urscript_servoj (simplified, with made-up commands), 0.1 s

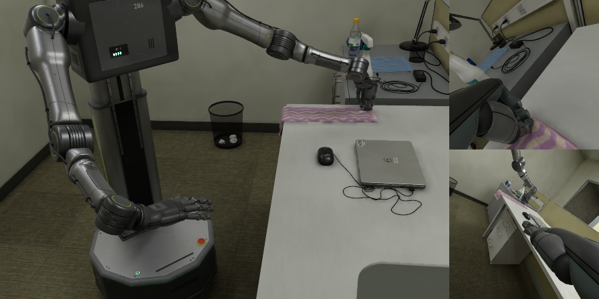R joints 47 17 39 71 -95 -99, 707 -188 831, -4 29 -96, -13 95 30, 32, tips 66 123 89, 31 166 121, 5 179 124, -20 166 123, -44 137 112. L joints 18 55 37 14 -68 86, 423 943 777, -1 4 -100, 34 -94 -4, 0, tips 17 -53 148, 26 -62 150, 4 -56 149, -15 -58 145, -33 -60 130. Torso joints 789. Camera 1621 -595 1639, -74 47 -49, 57 82 -6
right: servoj([0.8205, 0.2981, 0.6862, 1.2364, -1.6573, -1.7195])
right: rq_move(185)
right: set_thumb([0.066, 0.123, 0.089])
right: set_index([0.031, 0.166, 0.121])
right: set_middle([0.005, 0.179, 0.124])
right: set_ring([-0.020, 0.166, 0.123])
right: set_little([-0.044, 0.137, 0.112])
left: servoj([0.3187, 0.9652, 0.6464, 0.2474, -1.1844, 1.4963])
left: rq_move(255)
left: set_thumb([0.017, -0.053, 0.148])
left: set_index([0.026, -0.062, 0.150])
left: set_middle([0.004, -0.056, 0.149])
left: set_ring([-0.015, -0.058, 0.145])
left: set_little([-0.033, -0.060, 0.130])
set_torso([0.789])

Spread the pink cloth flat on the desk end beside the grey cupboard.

right: servoj([0.8200, 0.2985, 0.6871, 1.2367, -1.6575, -1.7194])
right: set_index([0.031, 0.167, 0.120])
right: set_middle([0.005, 0.179, 0.125])
right: set_ring([-0.020, 0.166, 0.122])
right: set_little([-0.044, 0.138, 0.111])
left: servoj([0.2743, 0.9991, 0.7784, 0.2848, -1.2809, 1.5160])
left: set_thumb([0.020, -0.068, 0.142])
left: set_index([0.024, -0.051, 0.146])
left: set_middle([0.005, -0.053, 0.147])
